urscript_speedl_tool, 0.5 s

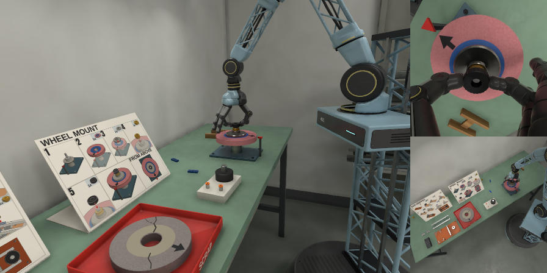R 129 293 1201, 0 100 0, -97 0 -26, 36, tips 0 -35 160, 30 96 176, 0 25 158, -30 97 176. Camera 439, -2 27 96, 100 6 0

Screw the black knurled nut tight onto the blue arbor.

speedl(in_tool([-0.003, -0.003, 0.000, 0.00, 0.00, 1.85]), a=5)
rq_move(219)
set_thumb([0.000, 0.000, 0.000])
set_index([0.000, 0.000, 0.000])
set_middle([0.000, 0.000, 0.000])
set_ring([0.000, -0.004, -0.001])
